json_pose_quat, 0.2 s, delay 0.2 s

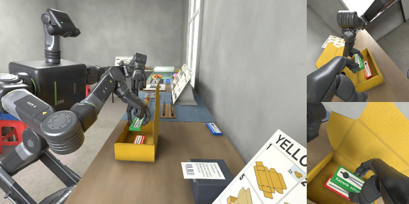R 452 36 117, 0 0 -100, 97 24 0, 42, tips 15 14 124, 24 71 126, 6 71 125, -10 43 56, -22 42 50. L 369 193 194, 6 -16 -99, -34 93 -17, 60, tips 15 -9 124, 23 -84 126, 6 -84 125, -10 -40 66, -21 -39 59. Base. Camera 755 -639 421, -32 91 -28, 94 33 0
{"right": {"position": [0.452, 0.036, 0.117], "rotation": [0.001, -0.616, -0.788, 0.001], "gripper": 0.042, "thumb": [0.015, 0.014, 0.124], "index": [0.024, 0.071, 0.126], "middle": [0.006, 0.071, 0.125], "ring": [-0.010, 0.043, 0.056], "little": [-0.022, 0.042, 0.050]}, "left": {"position": [0.369, 0.193, 0.194], "rotation": [0.017, -0.174, 0.981, -0.085], "gripper": 0.060, "thumb": [0.015, -0.009, 0.124], "index": [0.023, -0.084, 0.126], "middle": [0.006, -0.084, 0.125], "ring": [-0.010, -0.040, 0.066], "little": [-0.021, -0.039, 0.059]}, "base": [0.000, 0.000, 0.000]}

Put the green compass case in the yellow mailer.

{"right": {"position": [0.454, 0.036, 0.056], "gripper": 0.028, "thumb": [0.017, 0.039, 0.119], "index": [0.023, 0.057, 0.123], "middle": [0.006, 0.060, 0.121]}, "left": {"little": [-0.021, -0.039, 0.060]}}
